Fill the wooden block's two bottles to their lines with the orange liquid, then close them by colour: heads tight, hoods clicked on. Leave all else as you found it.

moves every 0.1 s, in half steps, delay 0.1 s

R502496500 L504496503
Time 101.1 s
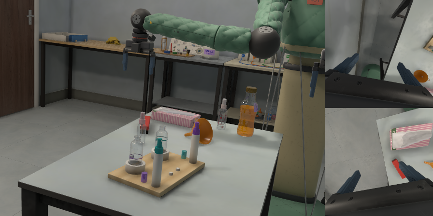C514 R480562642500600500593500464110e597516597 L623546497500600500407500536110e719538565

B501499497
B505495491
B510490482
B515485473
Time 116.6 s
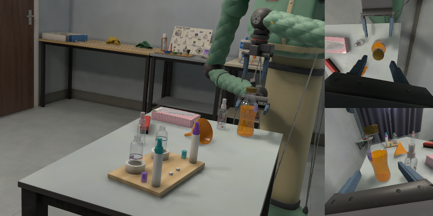C514 R599588621464514408407500536105e582573791 L594552608500600500581500441064e683509521

R492504483 L499512504
R486510468 L498524502
R480514455 L498532502498500500500
R477516446498500500500 L499536504
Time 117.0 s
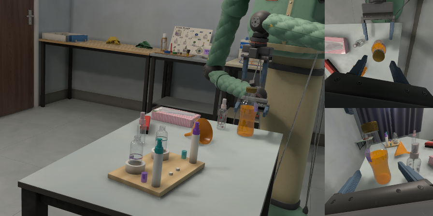C514 R597591614464514408407500536105e581576786 L594557608500600500581500441064e684511521

R477514446498500500479e490524444 L499536504
R480510453e489520450 L500532502
R483506463e490516458 L502526502
R489502474e494512469 L499518504
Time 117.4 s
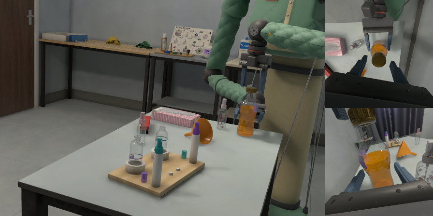C514 R592593604464513408407500536084e580580776 L594564608500600500581500441064e685514523

R494502485e495508479 L499510504
R497500494 L499504504
hold
hold
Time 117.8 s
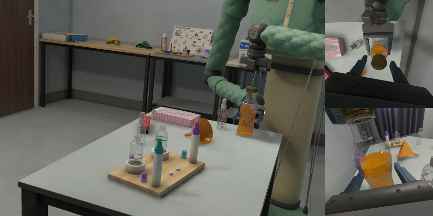C514 R591594602464514408407500536084e579581774 L594566608500600500581500441064e685515523

R501496504500500500471 L500496502500500500471
hold
R500498502
hold
hold
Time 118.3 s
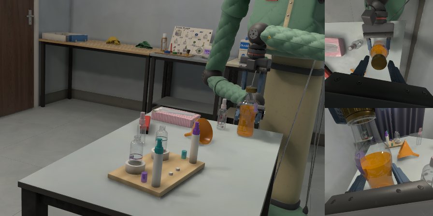C514 R592594602464514408407500536061e579581774 L594565608500600500581500441040e685515523

hold
hold
R500498502500500500495 L501498504500500500494
hold
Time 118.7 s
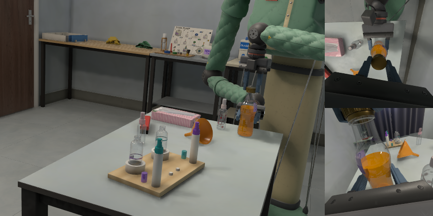C514 R592594602464514408407500536059e579581774 L594565608500600500581500441040e685515523

hold
L500498502
hold
hold
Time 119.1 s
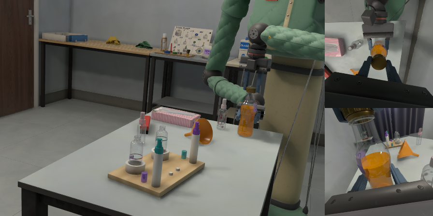C514 R592594602464514408407500536058e579581774 L594565608500600500581500441040e685515523

hold
L499498504500458500500
L499498504500414500500
L500498502498390500500
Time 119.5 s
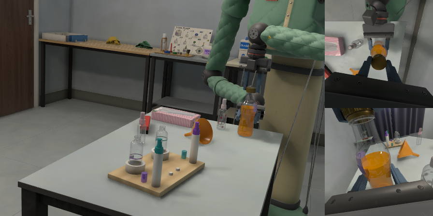C514 R591594601465514407406500535058e578581774 L594565608500600501590500456040e687519525

L500498500498388500500
L500498500498386500500
L500498500498388500500
L500498502496388499500
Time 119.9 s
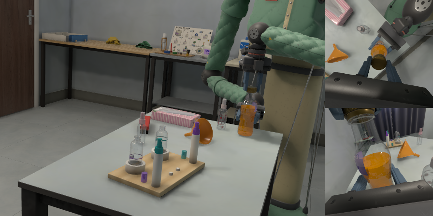C514 R592594602464514408407500536058e579581774 L594565608501600501595499532040e691529531

L498498502496388501500
L498498502496390501500
L500498500498392502500
L500498500498392502500
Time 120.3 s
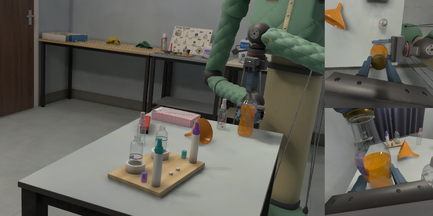C514 R591594602464514408407500536058e579581774 L594565608501600501544499590040e694540540

L500498502496392501500
L498498502496390499500
L498498502496388501500
L500498500496390501500e508550556
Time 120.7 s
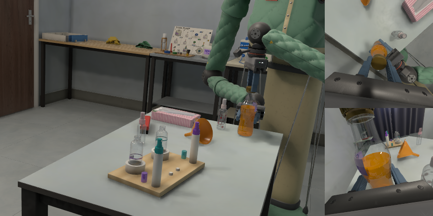C514 R591594602464514408407501536058e579581774 L594565608501600501468499595040e696553551

L500498500496392501500e504528531
L500498500496394499500e499506506
L500498500496392499500e496498497
L500498500496390499500e497496495
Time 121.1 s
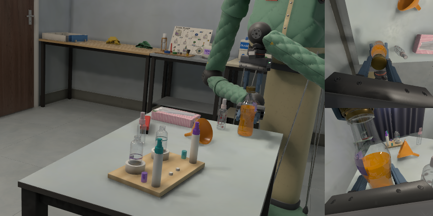C514 R591594602464514408407501536058e579581774 L594565608501600501411500546040e697557556

L500498502496390499500e495496493
L500498502496390499500e495496493
L500498502498398500500e497496495
L500498500498434500500
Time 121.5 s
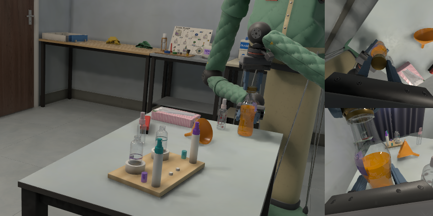C514 R591594602464514408407501536058e579581774 L594565608501600501405501470040e697556555

hold
hold
hold
L502498502498500500512
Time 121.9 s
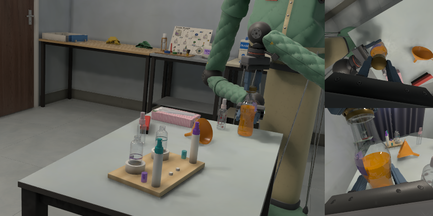C514 R591594601464514408407501536058e579581774 L594565608500600501413501451040e697557556

hold
hold
L500498502
hold
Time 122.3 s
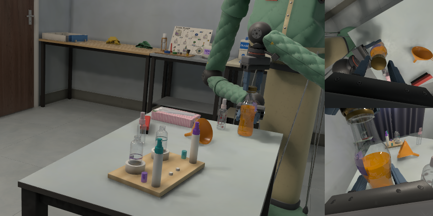C514 R591594602464514408407500536058e579581774 L594565608500600500413500451052e697557556

hold
L500498502500524500500e497480477
L502498502500568500500
L500496502500600500500
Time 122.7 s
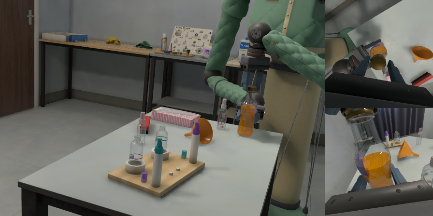C514 R591594602464514408407500536058e579581774 L594565608500600500407500462052e696553551

L500496502500610500500
L500498502500612500500e486434440
L502498502500612500500
L502496502502612498500
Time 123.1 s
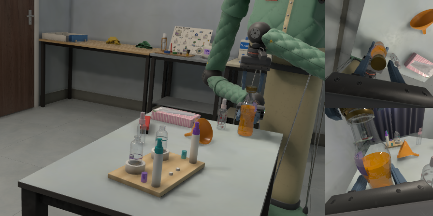C514 R591594602464514408407500536058e579581774 L594565608500600499408501539052e694540539

L500496502502614498500
L499496504500612500500
L500498502500612500500
L500498502500614500500e481442461
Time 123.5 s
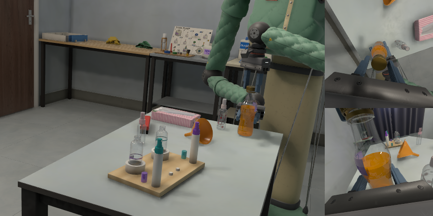C514 R591594602464514408407500536058e579581774 L594565608500600499464501593052e690529531

L500498502502614498500
L499496504500590498500
L501496504500546500500
hold
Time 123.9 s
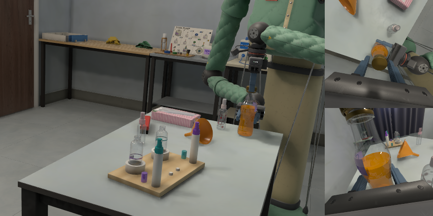C514 R591594602464514408407500536058e579581774 L594565608501600499532500595052e687521526

hold
L500498502500500500484
hold
hold
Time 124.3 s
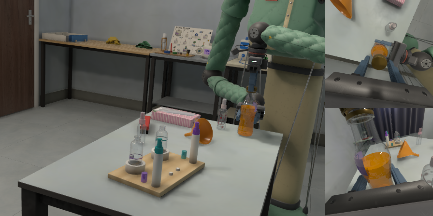C514 R592594602464514408407500536058e579581774 L594565608500600500534500594051e687521526

hold
hold
hold
L500498502500476500494
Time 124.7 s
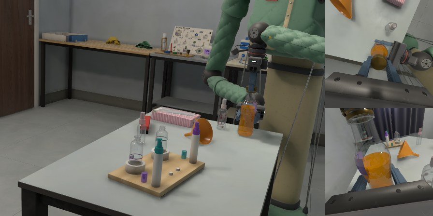C514 R591594602464514408407500536058e579581774 L594565608500600500534500594040e687521526

L500496502500432500500
L500496502498400500500
L499496504498390500500e514546528
L499496504498386502500
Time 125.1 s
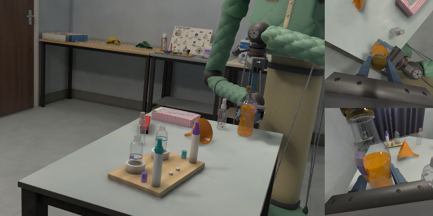C514 R591594602464514408407500536058e579581774 L594565608501600500484500599040e690529531

L500496502498388502500
L500498502498386502500
L498496502498386502500
L498496502498388502500e512554544
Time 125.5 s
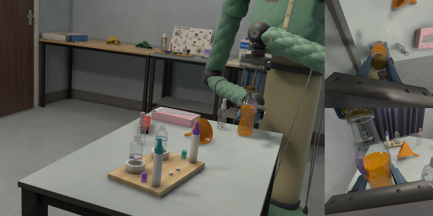C514 R591594602464514408407500536058e579581774 L594564608501600500418501557040e693540540

L499496504498386502500
L500496502498386502500
L499496504498386502500
L498496502498410502500e508544547
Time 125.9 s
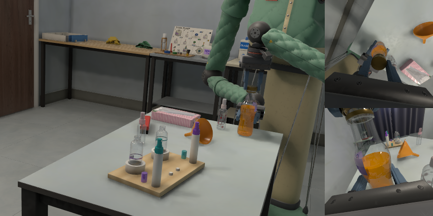C514 R591594602464514408407500536058e579581774 L594564608502600500402502480040e696553551

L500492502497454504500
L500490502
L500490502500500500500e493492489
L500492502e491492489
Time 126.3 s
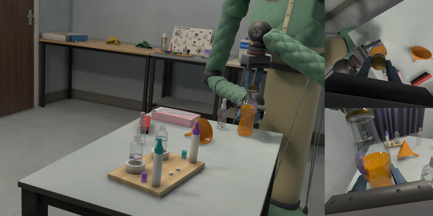C514 R591594602464514408407500536057e579581774 L594563608500600500412500452040e696555553

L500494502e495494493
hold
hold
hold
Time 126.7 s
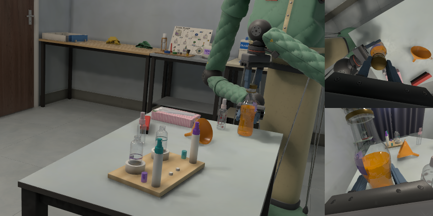C514 R591594602464514408407500536057e579581774 L594562608501600500412500452040e696554553

L500492502e495494491
L500482502e488484482
L498462500500502500500e477468464
L493446493500506500500e467450449
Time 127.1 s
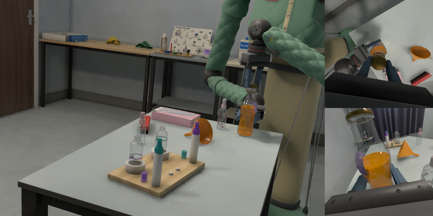C514 R591594602464514408407500536057e579581774 L594560608500600500412500452040e693551549

L481438477500514500500e460422428
L471446462500520500500e465398414
L463480448500524500500e480384412
L458520442502526500500e497404433
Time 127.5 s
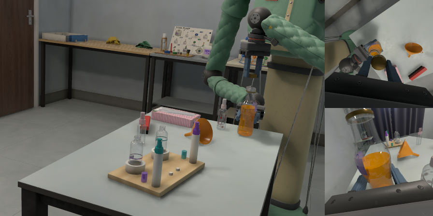C514 R591594602464514408407500536057e579581774 L589550602500600499408500462040e686532533

L460562442502528500500e513448467
L466594451500528500500e519492497
L473612460500530500500e519512509
L476618468500530502500e514518512
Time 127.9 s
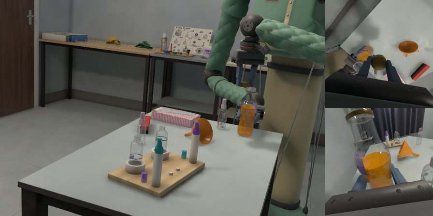C514 R591594602464514408407500536057e579581774 L581564590501600500402501480040e689526529

L480622473500530502500e510522514
L485620478498528502500e504522515
L488616484498526500500e505538525
L489604488500520500500e504540529
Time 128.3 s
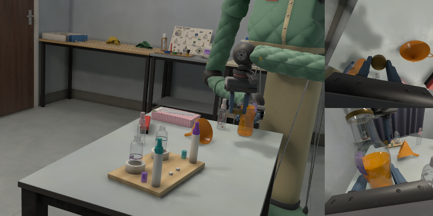C514 R591594602464514408407500536057e579581774 L577590584501600500400501502040e691531533

L495590495500514500500
L498570498500508502500
L500550500
L500532502
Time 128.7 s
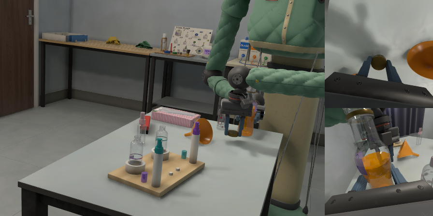C514 R591594602464514408407500536057e579581774 L576608583501600500401501511040e692537537

L500518502498500500500
L500508502498502500518
hold
L499498504500500500500
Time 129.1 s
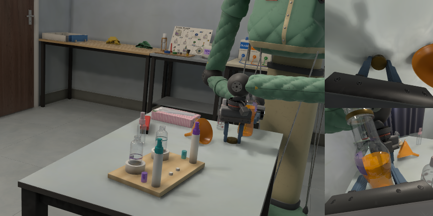C514 R592594602464514408407500536057e579581774 L576611582500600499401500512050e692538538

hold
hold
hold
L500488502
